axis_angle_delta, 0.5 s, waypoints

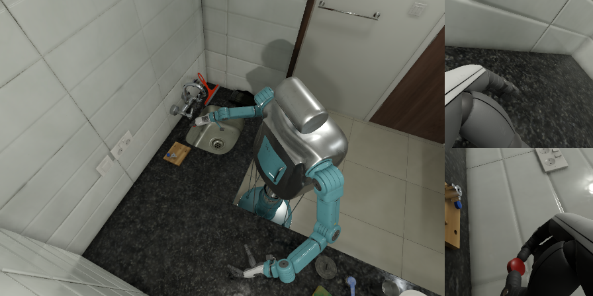R 351 -514 146, 41 -54 -74, 90 10 43, 7, tips 18 31 107, 18 62 109, 6 44 63. L 443 308 162, 23 -89 -39, -88 -36 31, 96, tips 15 12 123, 21 -106 124, 4 -106 125. Base. Camera 586 450 1368, -23 -50 -84, -91 41 0

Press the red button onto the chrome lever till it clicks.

right position: -11.5 -5.8 1.0; rotation: -0.93 -0.29 0.22 29.1; gripper: 0.0; thumb: 0.3 2.6 -1.7; index: 0.6 -2.6 -2.0; middle: 0.0 0.0 0.0
left position: 0.0 0.0 0.0; rotation: 0.63 0.47 0.61 0.1
base: 0.0 0.0 0.0
